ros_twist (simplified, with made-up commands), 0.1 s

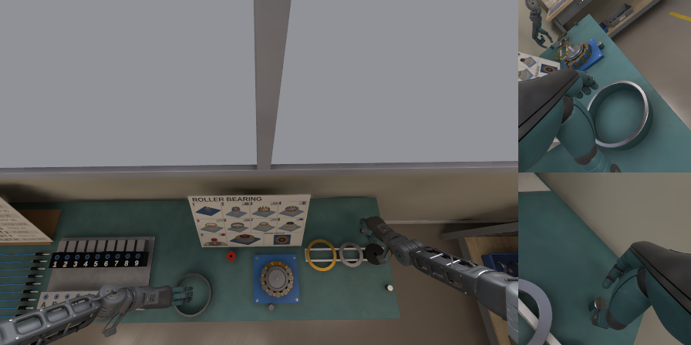R 341 -441 44, 0 0 -100, 95 31 0, 22, tips 15 21 124, 15 73 125, 6 43 74, -10 41 66. L 98 320 98, 0 0 -100, -2 100 0, 96, tips 15 30 113, 21 -123 113, 4 -123 114, -13 -124 111. Base. Head 0 69. Camera 216 0 1030, 36 0 -93, 0 -100 0

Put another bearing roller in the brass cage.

right_twist: {linear: {x: 0.007, y: -0.012, z: -0.006}, angular: {x: 0.00, y: 0.00, z: 0.00}}
right_gripper: {position: 0.022}
right_thumb: {thumb_x: 0.000, thumb_y: 0.000, thumb_z: 0.000}
right_index: {index_x: 0.000, index_y: 0.000, index_z: 0.000}
right_middle: {middle_x: 0.000, middle_y: 0.000, middle_z: 0.000}
right_ring: {ring_x: 0.000, ring_y: 0.000, ring_z: 0.000}
left_twist: {linear: {x: 0.000, y: 0.000, z: 0.000}, angular: {x: 0.00, y: 0.00, z: 0.00}}
left_gripper: {position: 0.096}
left_thumb: {thumb_x: 0.000, thumb_y: 0.000, thumb_z: 0.000}
left_index: {index_x: 0.000, index_y: 0.000, index_z: 0.000}
left_middle: {middle_x: 0.000, middle_y: 0.000, middle_z: 0.000}
left_ring: {ring_x: 0.000, ring_y: 0.000, ring_z: 0.000}
cmd_vel: {linear: {x: 0.000, y: 0.000}, angular: {z: 0.00}}
head: {pan: 0.00, tilt: 0.00}
